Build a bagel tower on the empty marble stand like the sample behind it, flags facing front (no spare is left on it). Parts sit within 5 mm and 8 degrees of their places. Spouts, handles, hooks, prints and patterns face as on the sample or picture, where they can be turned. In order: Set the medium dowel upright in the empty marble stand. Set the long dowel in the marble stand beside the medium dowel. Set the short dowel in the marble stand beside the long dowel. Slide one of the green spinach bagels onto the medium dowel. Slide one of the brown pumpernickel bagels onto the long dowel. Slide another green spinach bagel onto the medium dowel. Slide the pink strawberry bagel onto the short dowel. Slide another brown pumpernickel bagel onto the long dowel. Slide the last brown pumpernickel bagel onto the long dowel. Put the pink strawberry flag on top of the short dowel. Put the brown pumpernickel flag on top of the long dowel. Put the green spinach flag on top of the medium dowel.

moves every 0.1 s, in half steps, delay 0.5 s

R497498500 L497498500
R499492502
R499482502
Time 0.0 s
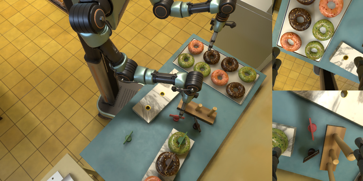C564 R559744354500600500530500595126t500425646i512574647m488574647e484699377 L605721444500600500470500405126t500575645i512426647m488426647e533688470

R499480502
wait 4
R497496500
R496496502
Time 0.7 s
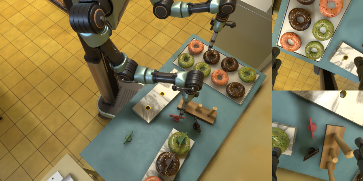C564 R559741354500600500530500595126t500425646i512574647m488574647e485699377 L604721443500600500470500405126t500575645i512426647m488426647e533688470

hold
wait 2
B500499499
B499496492
B497490479
B495482463
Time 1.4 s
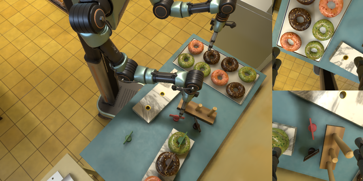C564 R559741354500600500530500595126t500425646i512574647m488574647e485699377 L604721443500600500470500405126t500575645i512426647m488426647e533688470

B493475450
B492469438
B490465430
B489462424
B488461420
L496496505 B489463422
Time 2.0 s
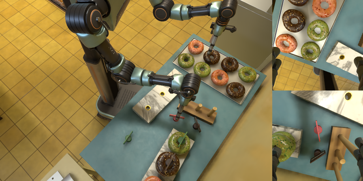C564 R550741344499600500537501593126t500425646i512574647m488574647e475699370 L602722430500600499463499407126t500575645i512426647m488426647e531688457

B489464426
B490468434
B492473444
R502496504 B494479455
B497485469
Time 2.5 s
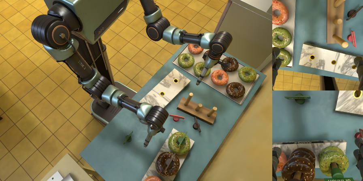C564 R508741307500600500560500580126t500425646i512574647m488574647e442699352 L580721377500600500440500420126t500575645i512426647m488426647e519688422

B498493485
hold
hold
hold
hold
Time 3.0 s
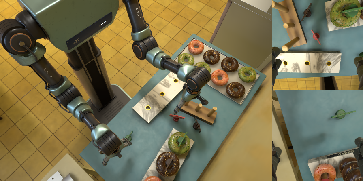C564 R468741287500600500575499566126t500425646i512574647m488574647e417699346 L553721341500600500425501434126t500575645i512426647m488426647e506688399

hold
L508506506495502494500t500498500i500502500m500502500
L525518516488504489500t500490500i500510500m500510500
L540528527484504488500t500488500i500512500m500512500
L546530529481504486500t500489500i500511500m500511500
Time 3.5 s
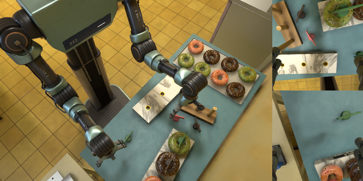C564 R467741287500600500576500565126t500425646i512574647m488574647e416699346 L553722340500600500424500435126t500575645i512426647m488426647e506688399

L549532531479506485500t500492500i500511500m500511500
L546530529480506483500t500494500i500511500m500511500
L544530528480506483500t500495500i500511500m500511500
L544532525479506485500t500494500i500511500m500511500
R499498502 L545532526479506485500t500493500i500511500m500511500
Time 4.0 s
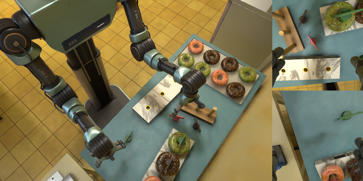C564 R466741286500600500576500565126t500425646i512574647m488574647e416699346 L558726342507599492423500437111t500565646i512437647m488437647e506693407

L547534527479504485500t500492500i500511500m500511500
L546532529479504485500t500492500i500510500m500510500
L546532529479506485500t500491500i500505500m500505500
L544532528478506486500t500491500i500503500m500503500
L545534526478506486500t500491500
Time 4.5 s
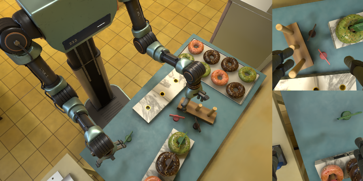C564 R466741287500600500576500565126t500425646i512574647m488574647e416699346 L571734348519595474419500441085t500555646i512453647m488453647e509698424

L545532526478506486500t500500499i500504499m500504499
L545532526478506486500t500492498i500510498m500510498
L545532526479504487500t500497500i500502500m500502500
L544534528481504486500t500488499i500505500m500505500
L538532523482504487500t500501501i500495501m500495501
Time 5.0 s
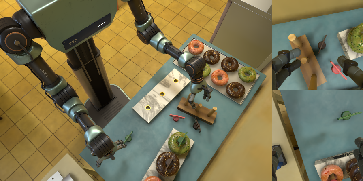C564 R467741287500600500576500565126t500425646i512574647m488574647e416699346 L583743355529585456417500445062t500542646i512463647m488463647e514700441

L530528520484504491500
L517514510492502494500
Lt500502500
L498498499498500499500
L496496499
